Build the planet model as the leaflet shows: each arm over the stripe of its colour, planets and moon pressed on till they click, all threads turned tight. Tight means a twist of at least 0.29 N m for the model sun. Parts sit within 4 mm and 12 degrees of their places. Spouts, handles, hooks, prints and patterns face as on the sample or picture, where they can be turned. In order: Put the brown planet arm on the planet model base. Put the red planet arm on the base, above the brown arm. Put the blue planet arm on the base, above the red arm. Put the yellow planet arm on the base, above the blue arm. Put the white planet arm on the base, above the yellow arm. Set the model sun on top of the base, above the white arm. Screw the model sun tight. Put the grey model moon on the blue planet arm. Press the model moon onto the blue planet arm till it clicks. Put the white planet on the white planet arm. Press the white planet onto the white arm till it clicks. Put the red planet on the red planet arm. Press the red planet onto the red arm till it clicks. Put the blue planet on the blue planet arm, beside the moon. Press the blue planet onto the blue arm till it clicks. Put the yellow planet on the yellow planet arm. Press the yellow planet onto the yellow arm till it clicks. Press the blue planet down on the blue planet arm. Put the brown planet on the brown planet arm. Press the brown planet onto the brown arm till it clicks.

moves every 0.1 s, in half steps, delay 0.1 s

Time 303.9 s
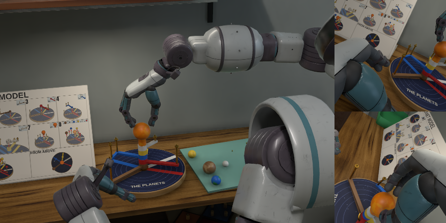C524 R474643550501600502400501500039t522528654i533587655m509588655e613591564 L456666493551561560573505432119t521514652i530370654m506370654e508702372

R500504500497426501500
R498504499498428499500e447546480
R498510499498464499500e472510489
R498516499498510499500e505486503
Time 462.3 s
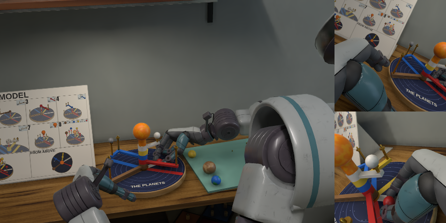C524 R489684556439559447436501577009t523536653i524576655m509555583e654646566 L456666493552561560573505432119t521514652i530370654m506370655e508702372

hold
R500500500
R500496500
R504492502
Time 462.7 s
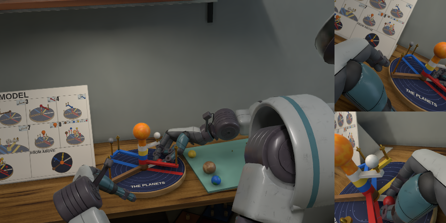C524 R489683556439559447436501577009t523537653i524576655m509555579e654646566 L456666493552561560573505432119t521514652i530370654m506370655e508702372

R505490503t499506499i501495499m500501501
R504492502t500504499i501497499m500500503
Rm500500504
Ri500496499m500500504
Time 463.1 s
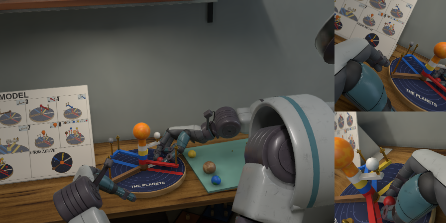C524 R489682556439559448436501577009t522537653i524577655m509555581e654645566 L456666493552561560573505432119t521514652i530370654m506370655e508702372

Rm500500503
R503498504
R517494514e518482505
R534484526e532470508
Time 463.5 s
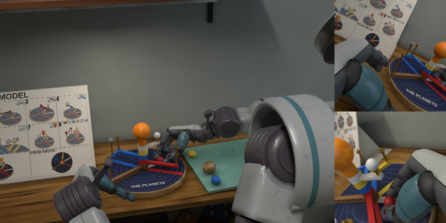C524 R490682557439559447436501577009t522537653i523577655m509555584e655645566 L456666493552561560573505432119t521514652i530370654m506370655e508702372

R539468528e537460511
R535452524e534452512
R526434514e527448513
R519422506e521446512
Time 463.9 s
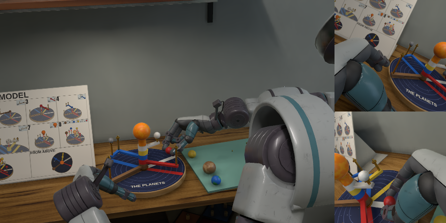C524 R497674562438559448436501577009t522537653i523577655m509555584e662637568 L456666493552561560573505432119t521514652i530370654m506370655e508702372

R517422498e518450510
R516424488500502500500e515460506
R515438469500508500500e515484501
R512454449500510500500
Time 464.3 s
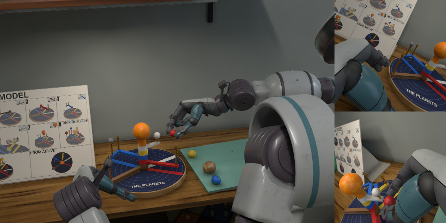C524 R501657561438559449437501578009t522537653i523577655m509555584e666627570 L456666493552561560573505432119t521514652i530370654m506370655e508702372

R509478434500512500500t502504499m500500501
R506494430500514500500
R505508437500514500500t502505499i501494499m500500499e488552489
R502514451500512500500t501506499m500500498e487542491
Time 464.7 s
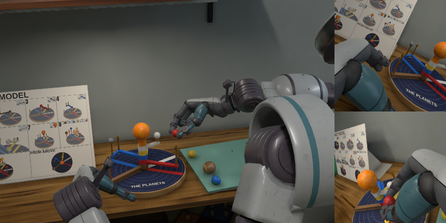C524 R503653548433559455445501584009t523537653i523577655m509555585e667634569 L456666493552561560573505432119t521514652i530370654m506370655e508702372

R500512470m500500497
Rt500505499i500495499m500500499
Rt500504499i500496499
Rm500500502
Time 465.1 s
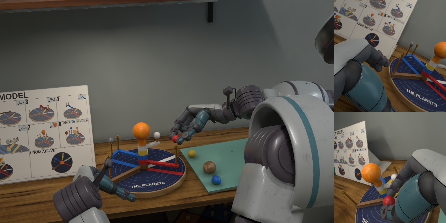C524 R503655543431559458449501586009t523537653i523577655m509555583e665640568 L456666493552561560573505432119t521514652i530370654m506370655e508702372

R500502500
R500510500
R500516500
R502516501
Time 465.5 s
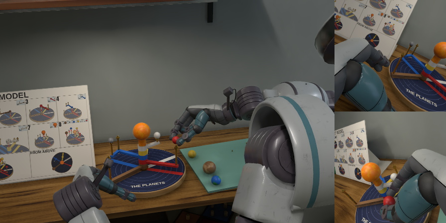C524 R503656543431559458448501586009t523537653i523577655m509555584e665640567 L456666493552561560573505432119t521514652i530370654m506370655e508702372

R502512501
hold
hold
hold
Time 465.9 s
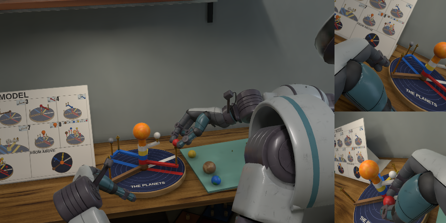C524 R503658543431559458448501586009t523537653i523577655m509555584e666642567 L456666493552561560573505432119t521514652i530370654m506370655e508702372

R498504499
R498508499
hold
R500502500
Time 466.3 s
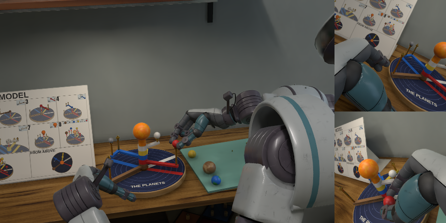C524 R503659543431559458448501586009t523537653i523577655m509555584e666643567 L456666493552561560573505432119t521514652i530370654m506370655e508702372

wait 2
R500502500t500502500i500498500
Rt499500500i500499500
Rt500499500i500501500
R500502500
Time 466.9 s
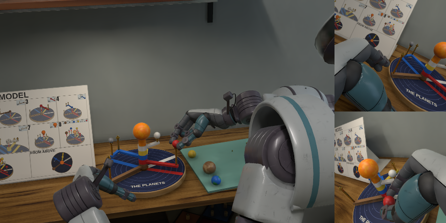C524 R503659543431559458448501586009t523536654i523577656m509555584e666643567 L456666493552561560573505432119t521514652i530370654m506370655e508702372

Rt500499500i500501500
Rt500499500i500501500
R500490500t500495500i499505500
R500480500t500493500i499508500m500500503e499482506
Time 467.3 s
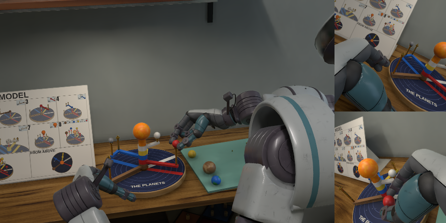C524 R503659543431559458448501586012t523535654i523579656m509555584e666643566 L456666493552561560573505432119t521514652i530370654m506370655e508702372

R500482500t499495499i499507499m500501504
Rt499499499i500503499m500501504
Rt499501500
Rm499500502
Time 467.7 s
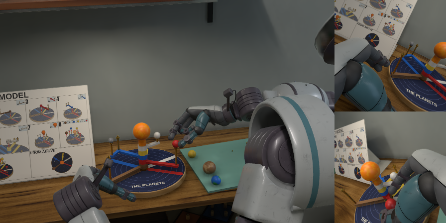C524 R503656543431559458448501586021t522529653i523586655m509556589e665640567 L456666493552561560573505432119t521514652i530370654m506370655e508702372

Rt500501500i500499500m499499504
Rt500504500i500496500
Rt500508500i501492500m500499502
Rt500510500i501490500
Rt500504499i500496499
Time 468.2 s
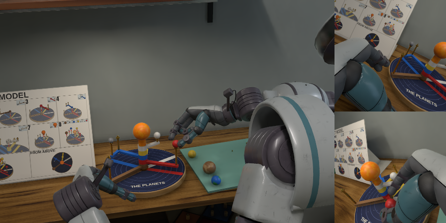C524 R503656543431559458448501586017t522532653i523584655m508554592e665641567 L456666493552561560573505432119t521514652i530370654m506370655e508702372

Rt501514496i502486496m500500497
Rt499500500i500499500m500500501
Rt499497501i499503501m500500501
Rt500509497i501493497m500500499
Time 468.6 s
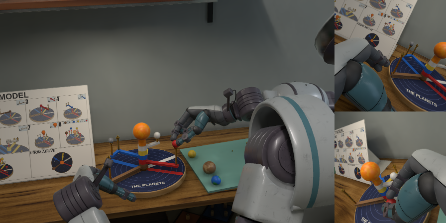C524 R503656543431559458448501586000t522543652i524572653m508554591e665640567 L456666493552561560573505432119t521514652i530370654m506370655e508702372

Rt502524491i504478491m500499496
R500502500t503525491i504477491
R500508500t501518493m500500496
R499514502t500518493i503482492m500500496
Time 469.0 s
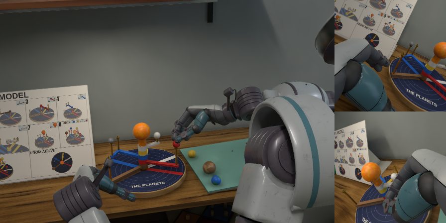C524 R503656543431559458448501586000t524551649i525566651m508553589e665640567 L456666493552561560573505432119t521514652i530370654m506370655e508702372

R501518503t501519492i504481491m500500496
R502524501t500516493i503484493m500500496
R499528502t497490504i498509504m500501507
R499532502t498500501i500503501m500501507
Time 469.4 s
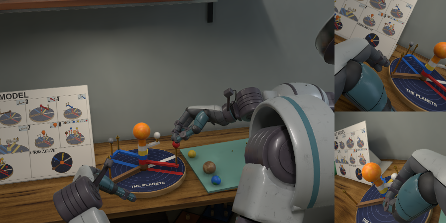C524 R503656542431559458448500586000t524551650i525566651m508554584e665641567 L456666493552561560573505432119t521514652i530370654m506370655e508702372

Rt499509498i501494498m500501502
Rt497511497i501491497m500500496
Rt496508497i500494498
Rt495506498i499496499m500500496
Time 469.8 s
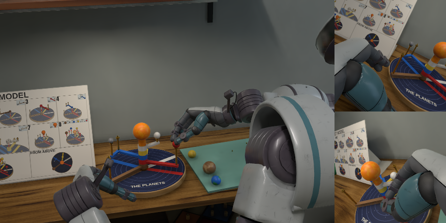C524 R503657543431559458448500586000t527548652i526570653m508555589e666642567 L456666493552561560573505432119t521514652i530370654m506370655e508702372

R497524501t495502499i499499500m500500496
R497528501m500500496
R497534501m500500496
Rm500500496
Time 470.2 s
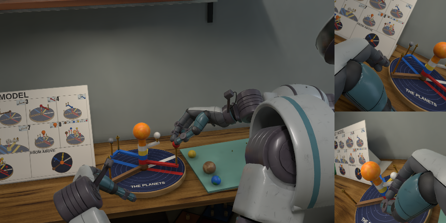C524 R503657543431559458448500586000t527547652i525571653m508554583e665642567 L456666493552561560573505432119t521514652i530370654m506370655e508702372

Rt495504499i499498499m500501497
Rt495505499i500496499
Rt495506498
R497530501t496506498
R498514499t499502499i500499499e497496501
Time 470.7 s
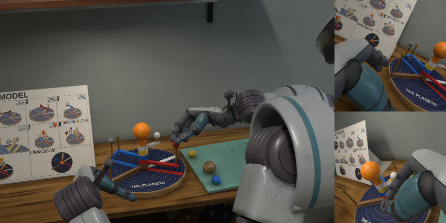C524 R503657543430558458448499586000t528547652i526570653m509555579e666643567 L456666493552561560573505432119t521514652i530370654m506370655e508702372

R498500499t500499500i499500500e495486504
R496498500i500501500e495488504
Rt500499500i500501500
R501500498t500498500i500502500
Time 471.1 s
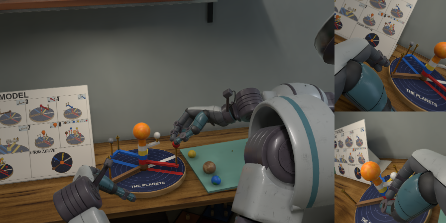C524 R502657543431559458448501586000t528546652i526571653m509555579e665641567 L456666493552561560573505432119t521514652i530370654m506370655e508702372

R504498500t499496500i499504500
R518482508t498490501i498510501m500499504
R536464513500504500500t496486501i497515501m500500507
R564462499499514502500t496487501i498513501m500500507e555490496
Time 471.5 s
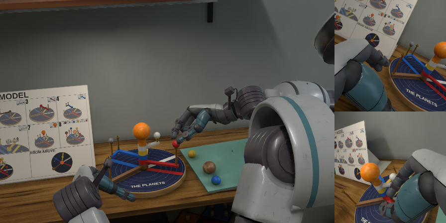C524 R505654544431559458449501586008t527539653i524579654m509555581e667640567 L456666493552561560573505432119t521514652i530370654m506370655e508702372

R588476478499522502500t496491501i499507501m500500508e565514486
R594502465499526502500t497495500m500500506e564540476
R588528460499528502500m500499504e556560469
R578554458499528502500m500500502e546574462
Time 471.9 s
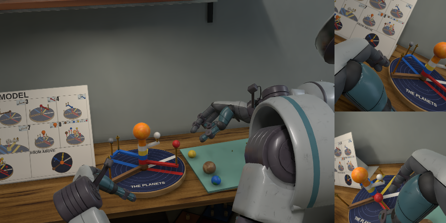C524 R523651540424558470464501593024t522528653i523590655m509555591e680642565 L456666493552560560573505432119t521514652i530370654m506370655e508702372

R567570461499528502500m500500502e536584456
R557584467499528502500e527590451
R548592471499528502500e518592446
R530592478499526502500e509586446
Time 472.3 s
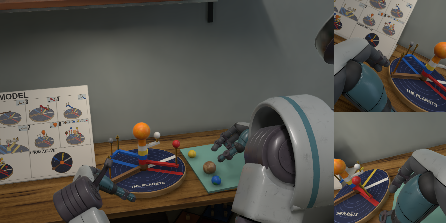C524 R537666533419557486484501599025t522527653i523590655m509554593e688659556 L456666493552561560573505432119t521514652i530370654m506370655e508702372

R514584483499520502500e499574452
R503554490500512500500e496546470
hold
R499502497
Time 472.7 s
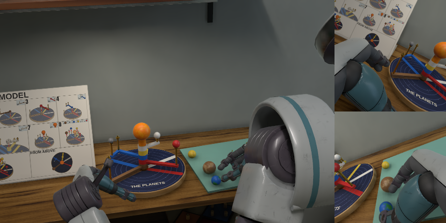C524 R540680530417556496496501600025t522527653i523590655m509554593e690674546 L456666493552561560573505432119t521514652i530370654m506370655e508702372

hold
hold
hold
R488516500
R477530501
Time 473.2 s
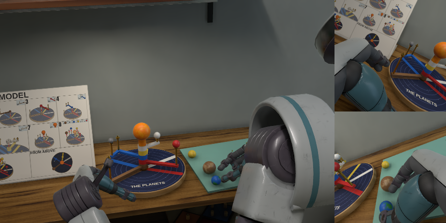C524 R540680530418556496496501600025t522527653i523590655m509554593e689674546 L456666493552561560573505432119t521514652i530370654m506370655e508702372

R475532500
R479524500e486510497
R491514500
R497504501
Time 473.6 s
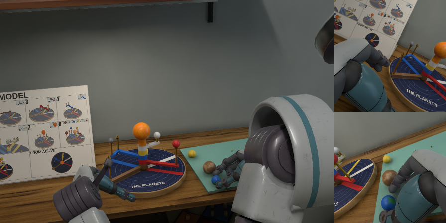C524 R535685530418557496496501600025t522527653i523590655m509554593e686678544 L456666493552561560573505432119t521514652i530370654m506370655e508702372

hold
hold
Rt500501500i500498500
Rt500504500i500495500
Ri500495500
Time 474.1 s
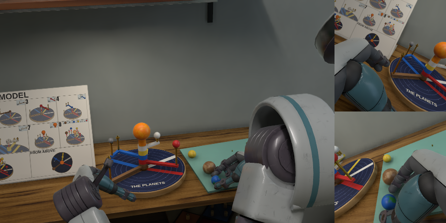C524 R535686530418556496496501600024t522527653i523589655m509554593e685678544 L456666493552561560573505432119t521514652i530370654m506370655e508702372

Rt499504500i500495500
Rt499503500i500495500
Rt500503500i501495500
Rt500504500i501495500
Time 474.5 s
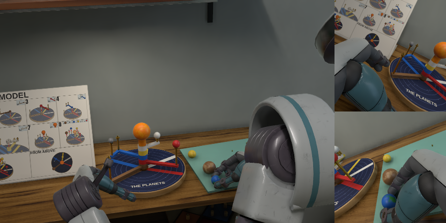C524 R535686530418556496496501600016t521532653i523582655m509554593e685678544 L456666493552561560573505432119t521514652i530370654m506370655e508702372

Rt500499500i500499500
Rt500503499i500496499m500500499
Rt500506499i500493498m500500496
Rt500508498i501492498
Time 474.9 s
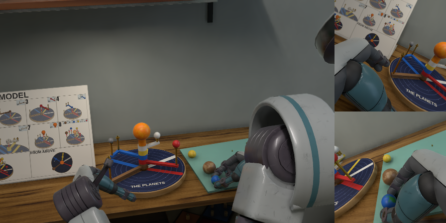C524 R535686530418557496496501600014t522533653i523580655m509554592e685678544 L456666493552561560573505432119t521514652i530370654m506370655e508702372

Rt500509498i501492498m500500496
Rm500500496
Rm500500496
Ri501492498m500500496
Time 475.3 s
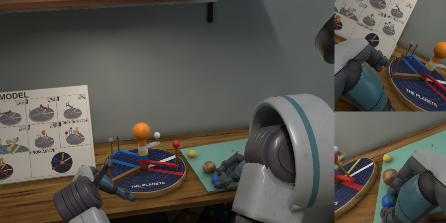C524 R535686530418556496496501600013t521534653i523579655m509555587e685678544 L456666493552561560573505432119t521514652i530370654m506370655e508702372

hold
Rm500500496
hold
Rt501508499m500500496
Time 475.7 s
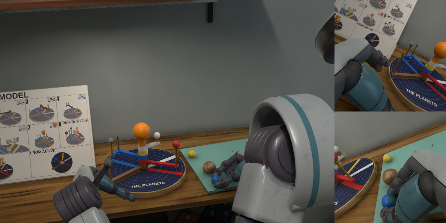C524 R535686530418556496496501600013t521534653i523579655m509555583e685678544 L456666493552561560573505432119t521514652i530370654m506370655e508702372

R500496500
R500490500
R500486500t501507499i501493499m500501499
Rt501504499i501496499m500501501
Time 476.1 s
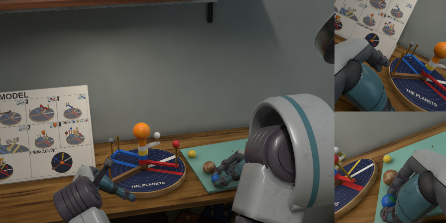C524 R535685530418557496496501600013t521534653i523579655m509555579e685678545 L456666493552561560573505432119t521514652i530370654m506370655e508702372

Rm500500503
Rm500499504
Rt500504499i500496499
R500494500
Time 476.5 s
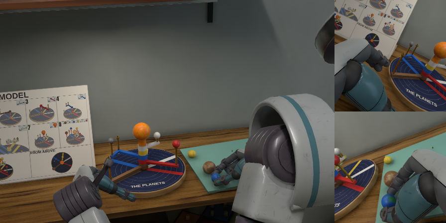C524 R535684530418557496496501600014t522533653i524580655m509555581e685677545 L456666493552561560573505432119t521514652i530370654m506370655e508702372

R502474501500498500500e499482515
R501450503500494500500e496466528
R492422507498486499500t501505499i501495499m500500501e494444540
R481404510498480499500t501504499i501496499e488426551
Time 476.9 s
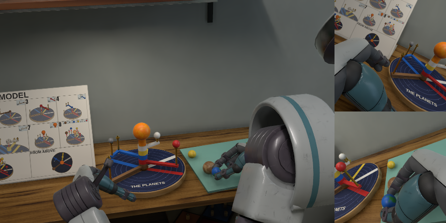C524 R535677530418556494493501600014t521533653i523580655m509554582e684674548 L456666493552561560573505432119t521514652i530370654m506370655e508702372

R466398516500478500500t501505499e478414556
R453406522500476500500i500494499e471414553
R437414527500476500500t500507499m500501498e461418547
R427422533500478500500i501492498m500501497e453424540
